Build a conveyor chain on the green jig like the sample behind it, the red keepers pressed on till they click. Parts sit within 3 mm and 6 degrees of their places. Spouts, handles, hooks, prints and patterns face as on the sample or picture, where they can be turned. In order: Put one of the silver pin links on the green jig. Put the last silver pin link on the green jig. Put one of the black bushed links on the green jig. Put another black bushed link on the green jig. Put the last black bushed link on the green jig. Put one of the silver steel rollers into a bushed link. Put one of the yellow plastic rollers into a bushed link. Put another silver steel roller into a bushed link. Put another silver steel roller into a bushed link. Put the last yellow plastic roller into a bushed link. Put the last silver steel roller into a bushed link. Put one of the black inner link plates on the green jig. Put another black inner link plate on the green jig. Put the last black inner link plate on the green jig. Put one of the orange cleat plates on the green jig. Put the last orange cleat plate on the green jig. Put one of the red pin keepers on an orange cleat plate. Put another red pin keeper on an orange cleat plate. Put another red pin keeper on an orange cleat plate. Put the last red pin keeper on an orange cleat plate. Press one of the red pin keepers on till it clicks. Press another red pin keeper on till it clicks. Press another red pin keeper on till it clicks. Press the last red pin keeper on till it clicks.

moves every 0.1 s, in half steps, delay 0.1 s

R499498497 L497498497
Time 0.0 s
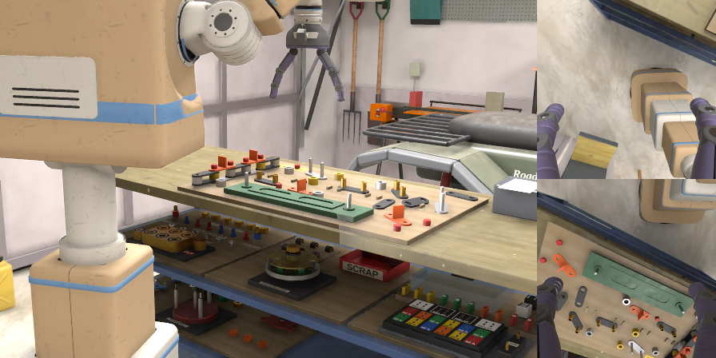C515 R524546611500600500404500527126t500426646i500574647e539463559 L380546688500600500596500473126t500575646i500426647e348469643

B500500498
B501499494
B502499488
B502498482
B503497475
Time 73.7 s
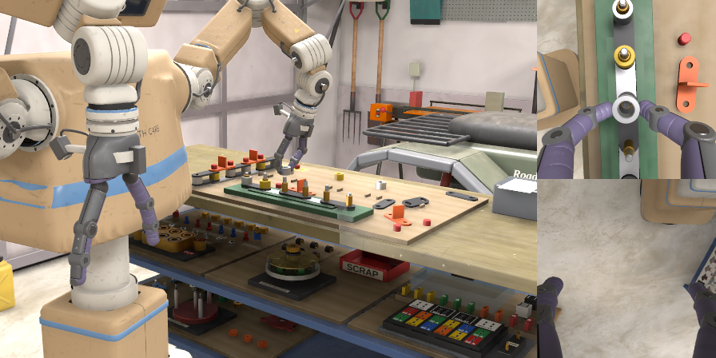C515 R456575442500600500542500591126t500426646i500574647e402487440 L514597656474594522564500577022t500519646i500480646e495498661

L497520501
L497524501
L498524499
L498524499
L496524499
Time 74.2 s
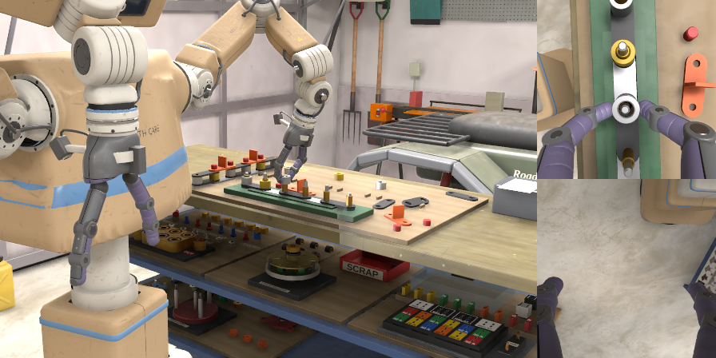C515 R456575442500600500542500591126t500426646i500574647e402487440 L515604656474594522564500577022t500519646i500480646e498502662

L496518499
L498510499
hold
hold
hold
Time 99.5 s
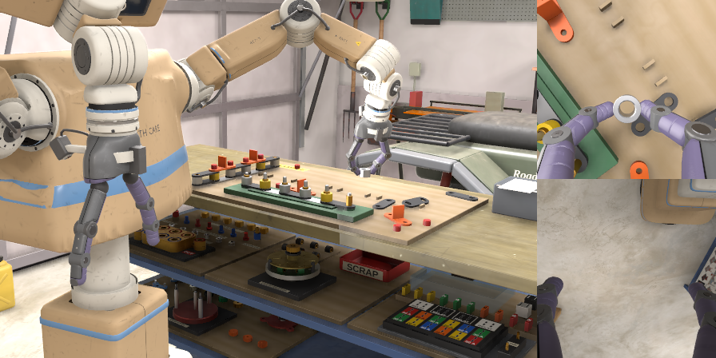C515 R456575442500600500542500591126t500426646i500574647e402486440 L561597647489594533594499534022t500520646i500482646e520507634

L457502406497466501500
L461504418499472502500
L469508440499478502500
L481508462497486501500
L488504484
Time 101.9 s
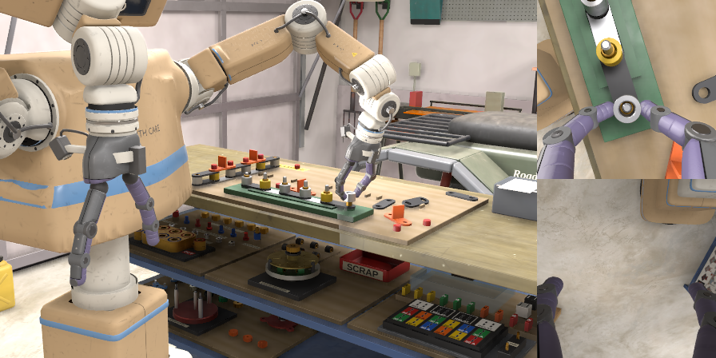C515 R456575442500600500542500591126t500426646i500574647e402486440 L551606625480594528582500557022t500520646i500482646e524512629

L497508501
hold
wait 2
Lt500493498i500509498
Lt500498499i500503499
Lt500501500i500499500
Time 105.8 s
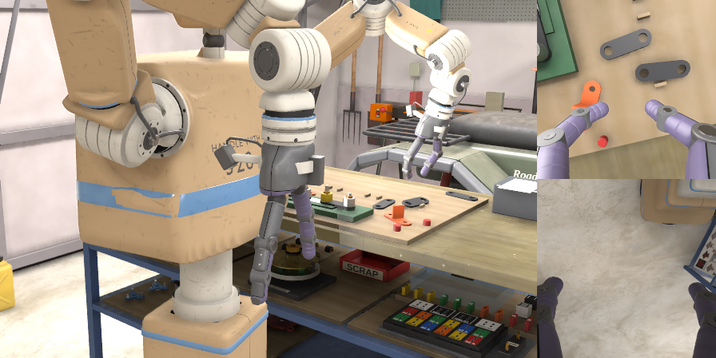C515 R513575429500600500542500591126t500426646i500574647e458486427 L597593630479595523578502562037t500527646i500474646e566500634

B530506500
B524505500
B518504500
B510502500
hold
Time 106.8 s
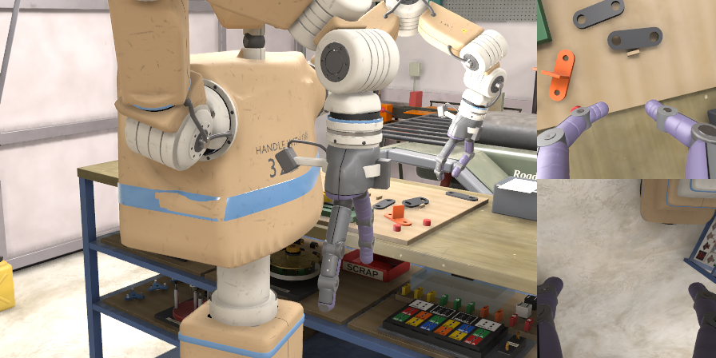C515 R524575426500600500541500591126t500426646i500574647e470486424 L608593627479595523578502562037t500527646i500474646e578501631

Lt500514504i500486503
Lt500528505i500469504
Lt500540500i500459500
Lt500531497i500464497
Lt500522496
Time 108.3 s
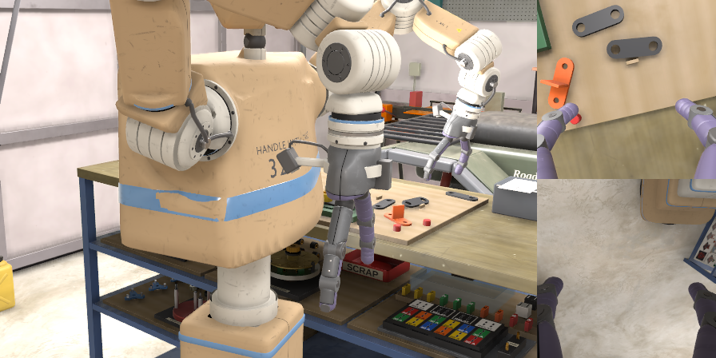C515 R524575426500600500541500591126t500426646i500574647e470486424 L604593634479596521577503563093t500557646i500447647e574499636

L477524539498496499500t500493500i500511497
L478536537498498499500t500492500i500512492e491512522
L477544539498498499500t500492500i500512486e493514521
L478546537498496499500t500492497i500505493e494522525
L479546533t500492494i500504493
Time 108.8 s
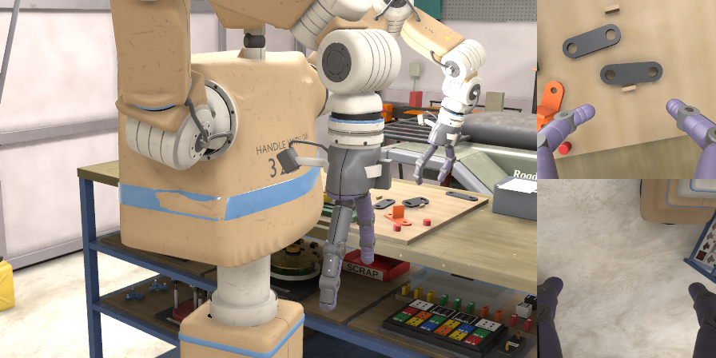C515 R525575426500600500542500591126t500426646i500574647e470486424 L600602643479596518576504565066t500547646i500465637e571504644

L483542526499498497500t500492492
L486528517t500494493
L491514508t500496494
L495504503500500500500t500497495
Lt500498496
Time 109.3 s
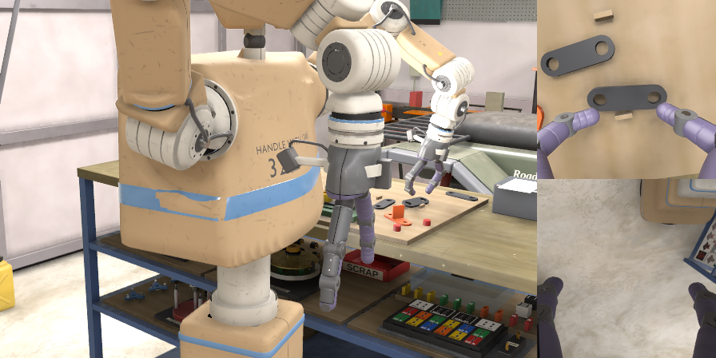C515 R525575426500600500542500591126t500426646i500574647e470486424 L597611648479596517575504566053t500536636i500467633e570509648

Lt500498500i500502499
Lt500498502i500506498
Lt500499499i500499500
hold
L498496499t500500497
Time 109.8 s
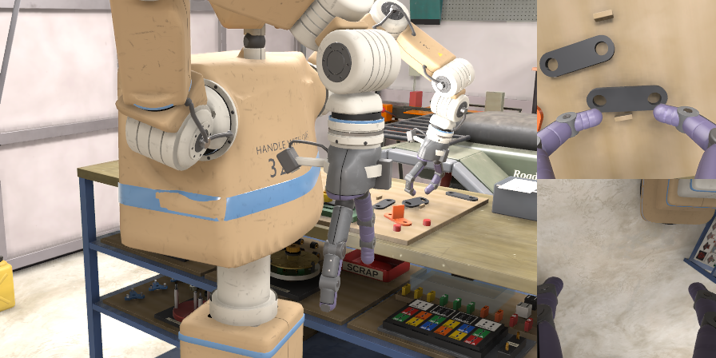C515 R525575426500600500541500591126t500426646i500574647e470486424 L597611648479596517575505566048t500534634i500469632e570509648

hold
L498496499
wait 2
L496502501
L494510500502498501500
L491522503
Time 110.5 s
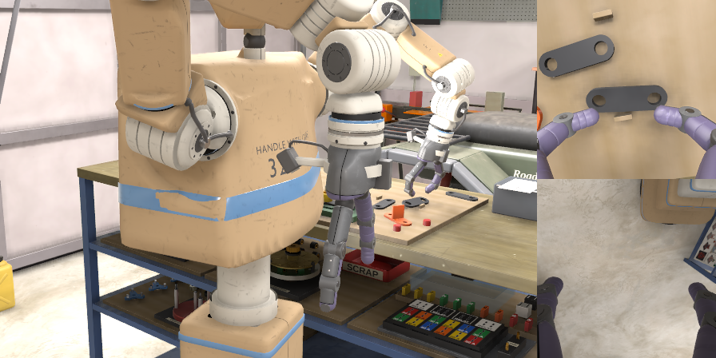C515 R524575426500600500542500591126t500426646i500574647e470486424 L596612648479596517574504567051t500534632i500466633e571509648

L490528505
L490524505
L493514502
L496506501
Li500505499
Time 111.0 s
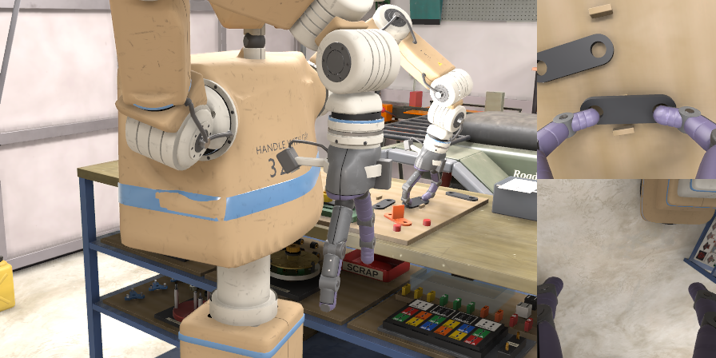C515 R524575426500600500542500591126t500426646i500574647e470486424 L595617649479596518574504567050t500534631i500467632e571513649

Li500505499
hold
Li500505500
Lt500499500i500502499
Lt500496499i500505498
Lt500494499i500508497
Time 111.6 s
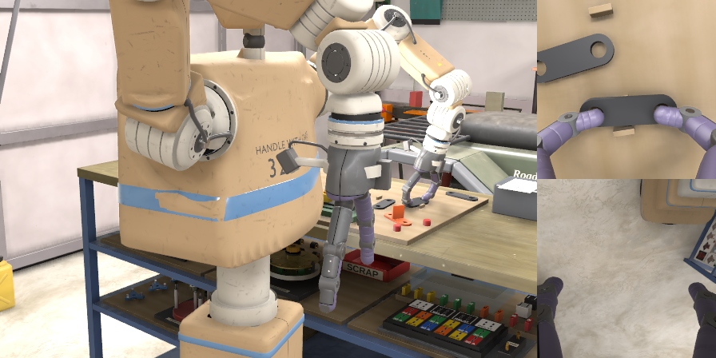C515 R524575426500600500541500591126t500426646i500574647e470486424 L595617649479596518574504567046t500534631i500471631e571513649

Lt500494499
Lt500494499i500508498
hold
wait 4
L498492499
L497482501
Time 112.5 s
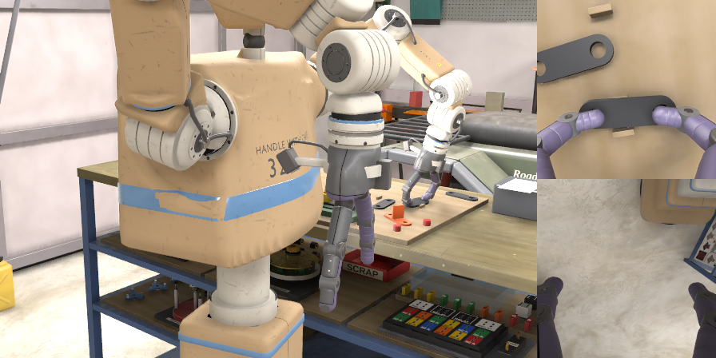C515 R525575426500600500542500591126t500426646i500574647e470486424 L595617649479596518574504567043t500532631i500472630e571513649

L496472507499500497500
L494470517496500494500
L493478535491500489500
L492488552487500483500
L490494564483500480500
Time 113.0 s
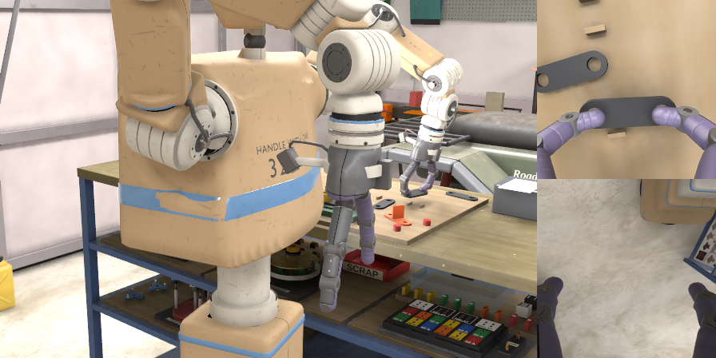C515 R524575426500600500541500591126t500426646i500574647e470486424 L594612656486598511574503567043t500532631i500472631e561510656

L489498568483500480500
L490506556487500481500
L491514539492500487500
L495518522
L498520508499500497500
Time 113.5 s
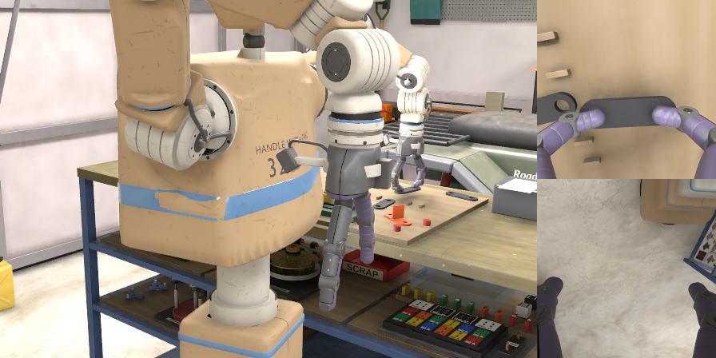C515 R524575426500600500542500591126t500426646i500574647e470486424 L594615668500600500575500567043t500532631i500472631e550511662

L497516501
L496510499
L496504499
hold
hold
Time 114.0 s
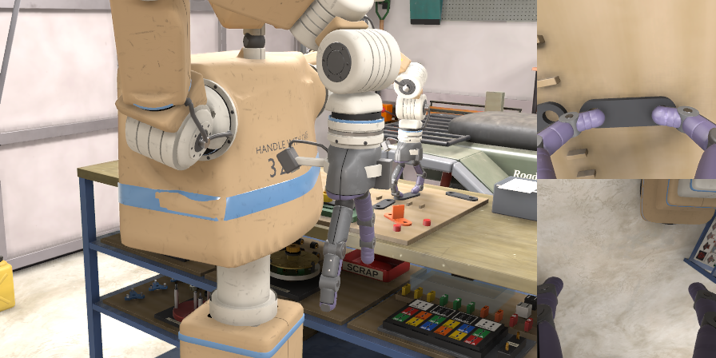C515 R525575426500600500542500591126t500426646i500574647e470486424 L594618669500600500575500567043t500532631i500472631e550513662

hold
Lt500497499i500504499
Lt500500501i500501500
Lt500502503i500498500
Li500497500
hold
L498496499
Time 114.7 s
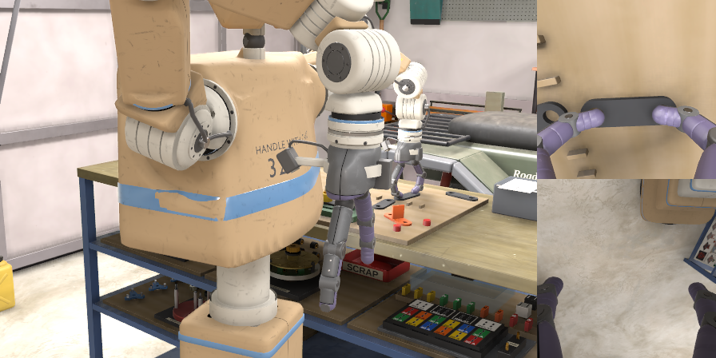C515 R524575426500600500541500591126t500426646i500574647e470486424 L593618669500600500575499567046t500533633i500470631e550512662

L498486499t500501501
L500474500t500500499i500501499
L511466499t500497497i500505499
L526466498500502500500t500494496i500508497
L551478500t500499499i500501500
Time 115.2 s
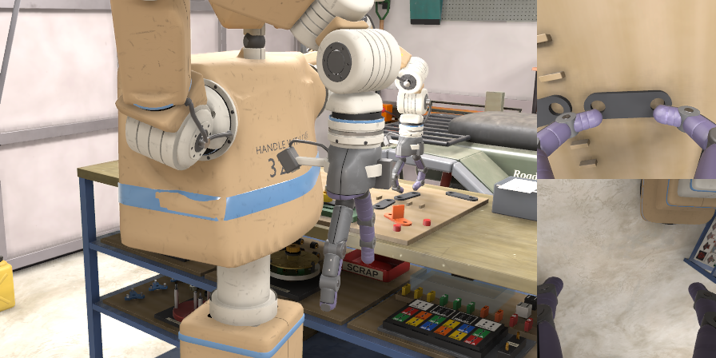C515 R524575426500600500542500591126t500426646i500574647e470486424 L596613669500600500575500566042t500531631i500473630e551510661

L575490501500504500500t500498498i500503499
L589498504500504500500t500499500i500497502
L594498503500504500500
L590496502501504498500
L582496499501504498500
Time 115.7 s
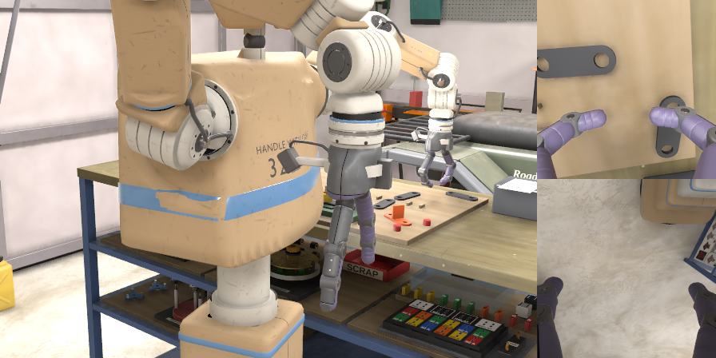C515 R525575426500600500542500591126t500426646i500574647e470486424 L617612669499600499577501564040t500529630i500473631e571518653

L561496499i500499500
L539498498501502498500
L517498499
hold
L498496499
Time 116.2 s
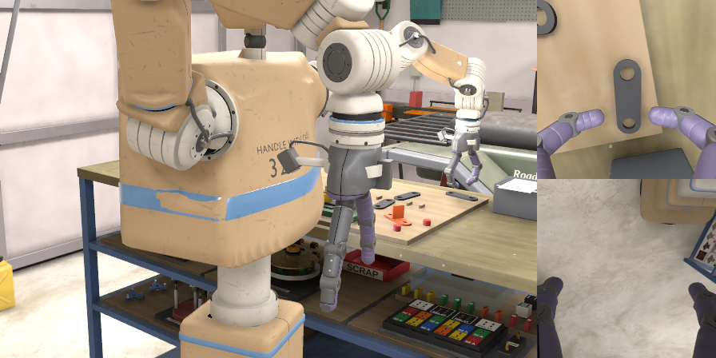C515 R525575426500600500541500591126t500426646i500574647e470486424 L630612669499600500578501563041t500529630i500472631e580521645

hold
hold
L496502499
L496508499
L496518499
L496526499501502498500
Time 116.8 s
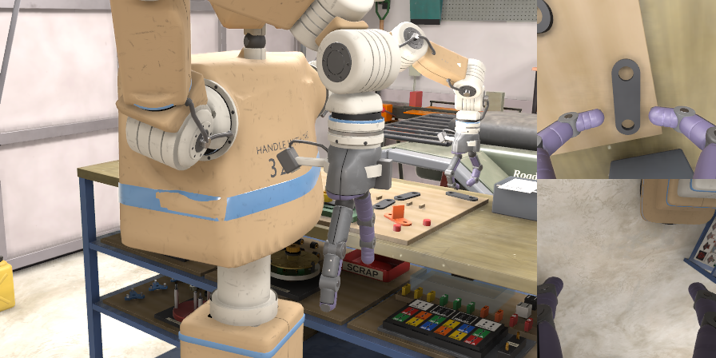C515 R525575426500600500542500591126t500426646i500574647e470486424 L630614669500600500578500563041t500529630i500472631e580523645

L496524499
L496516499500500500500t500495500i500505500
L498506499t500494500
L498500499i500505500
Li500505500
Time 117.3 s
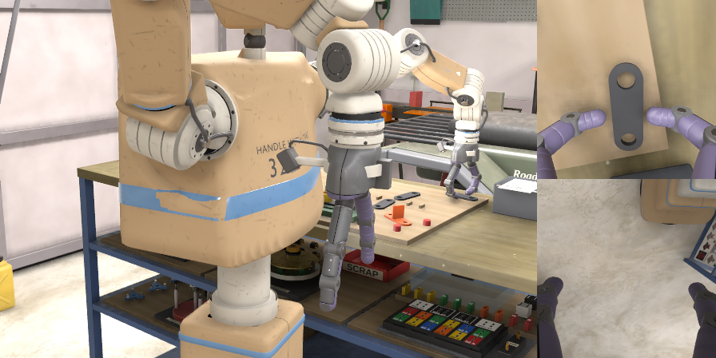C515 R525575426500600500541500591126t500426646i500574647e470486424 L630619669500600500578500562032t500524630i500475631e581525646

Lt500498500i500505500
Li500505500
Lt500500499i500505500
Lt500501499i500502499
Lt500499499i500504498
Lt500497499i500504498
Lt500496499i500505498
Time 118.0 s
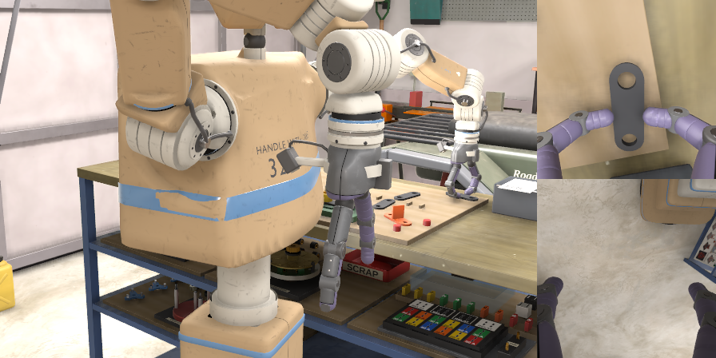C515 R525575426500600500541500591126t500426646i500574647e470486424 L630619669500600500578500562025t500523630i500481630e581525646

hold
L496488499
L496476499
L495456496t500496499i500505498
L490436491i500506498
L478424478500496500500
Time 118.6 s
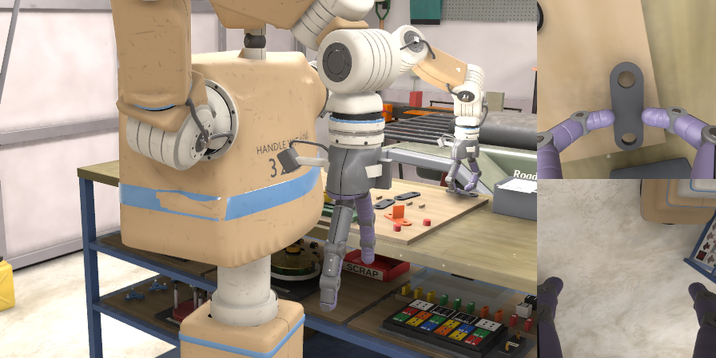C515 R525575426500600500541500591126t500426646i500574647e470486424 L629611668500600500578500562024t500522630i500481630e578520646

L467422466500494500500t500494498i500508497
L455426456500494500500
L449432450499492502500
L447440449499492502500t500494497i500509496
L452448453501492503500
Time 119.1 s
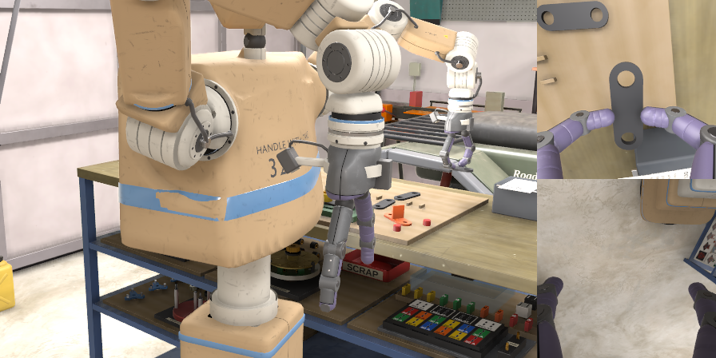C515 R524575426500600500542500591126t500426646i500574647e470486424 L620595659501600500575499567024t500521631i500481631e565507651

L462462462499494502500
L474478475499496502500
L485490487
hold
hold
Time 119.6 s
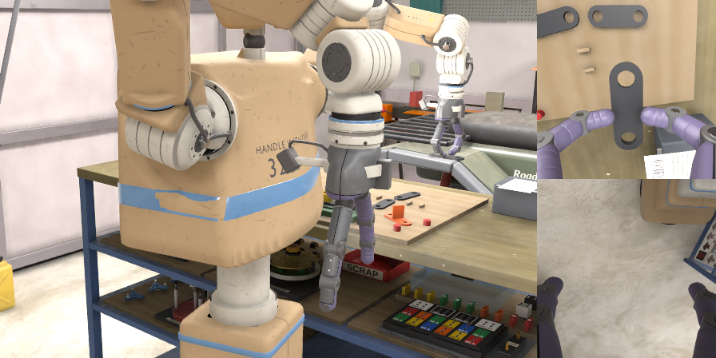C515 R525575426500600500541500591126t500426646i500574647e470486424 L613589652500600500572500569024t500521631i500481631e560504652

hold
B498499500
B489495500
B476489500
B464483499
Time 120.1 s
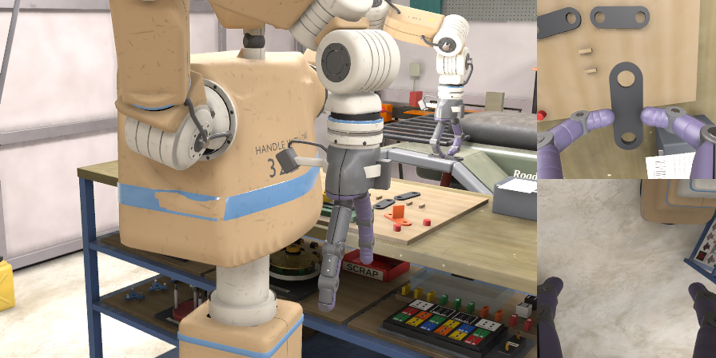C515 R520575426499600500541500591126t500426646i500574647e464486424 L609589652499600500572500569024t500521631i500481631e554503653

B454478499
B449476499
B446475499
B448476499
B452478499
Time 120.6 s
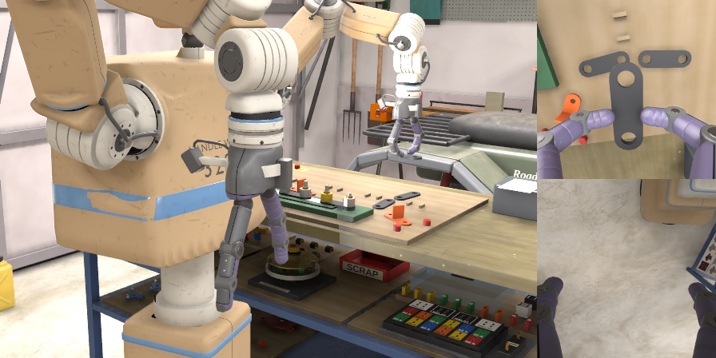C515 R492575425500600500542500591126t500426646i500574647e435486424 L581589651500600500572500569024t500521631i500481631e525504652

B461482499
B471486500
B485492500
hold
hold
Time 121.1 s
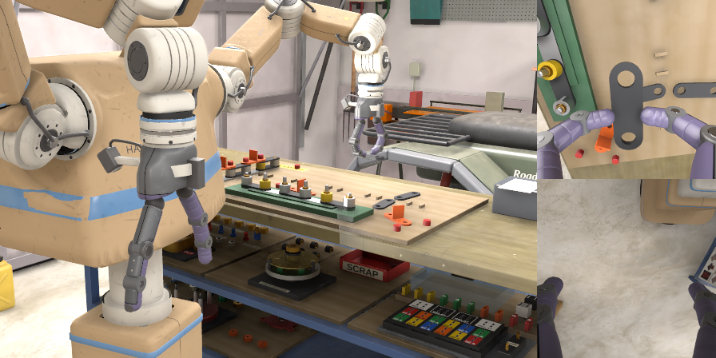C515 R474575425500600500542500591126t500426646i500574647e421486424 L564588651500600500572500569024t500521631i500481631e512504651

hold
hold
hold
hold
hold
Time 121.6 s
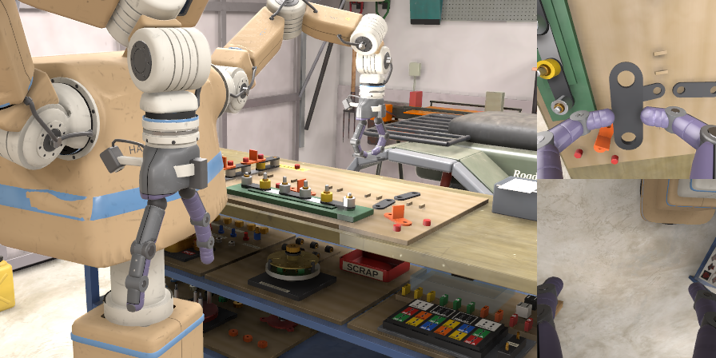C515 R475575425500600500542500591126t500426646i500574647e421486424 L565589651500600500572500569024t500521631i500481631e512504651

hold
hold
L494496498
L490496492
L482496484500498500500
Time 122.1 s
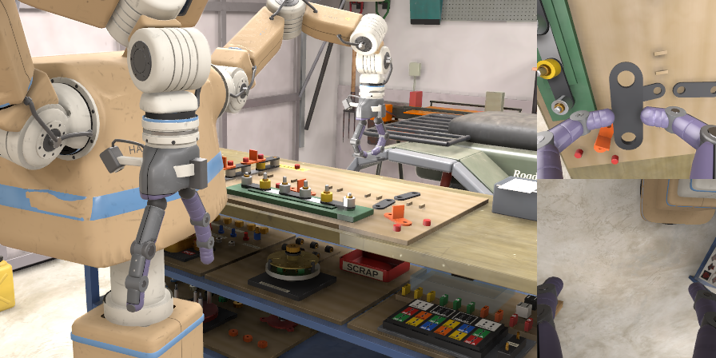C515 R475575425500600500542500591126t500426646i500574647e421486424 L565589651500600500572500569024t500521631i500481631e511504652

L468496469500494500500e480488504
L455498456500492500500e470486507
L442506445500490500500e466496514
L436520439498490499500
L439536440498490499500
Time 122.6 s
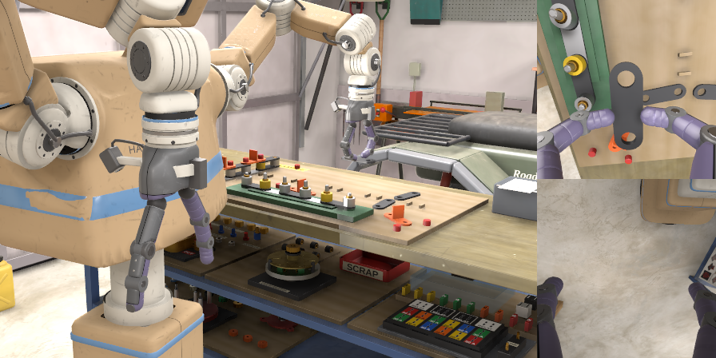C515 R475575425500600500542500591126t500426646i500574647e421487424 L552591638500600500567499574024t500521631i500481631e503503656

L449548450499492502500
L465542466499494502500
L478528478
L487512489498498499500
hold
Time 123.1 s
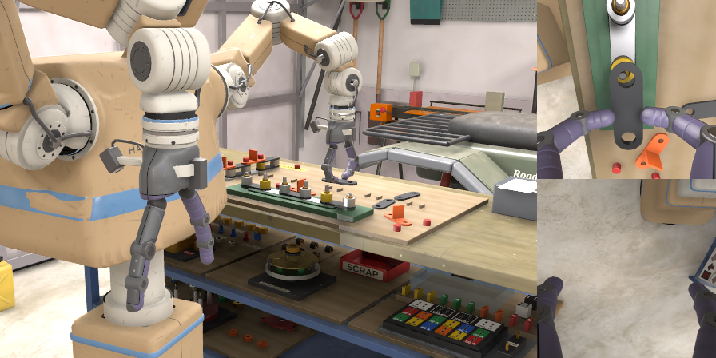C515 R475575425500600500542500591126t500426646i500574647e421486424 L545601630500600500564500577024t500521631i500481631e504508659

hold
hold
L500500500502500501500
L500506500503500503500
L500512500
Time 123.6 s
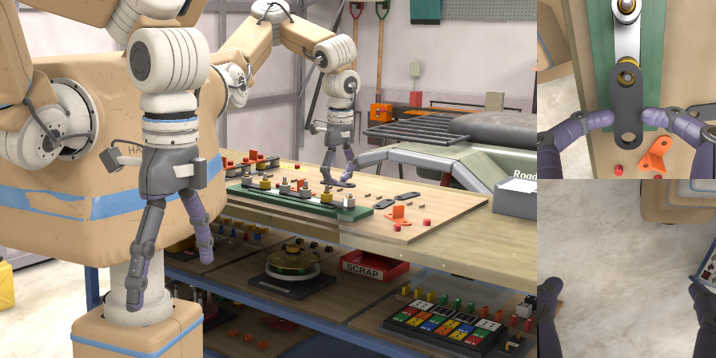C515 R475575425500600500542500591126t500426646i500574647e421486424 L544601630500600501563500577024t500521631i500481631e505509658

L497516501
L497516501
L496516499
L498512499
L498508499
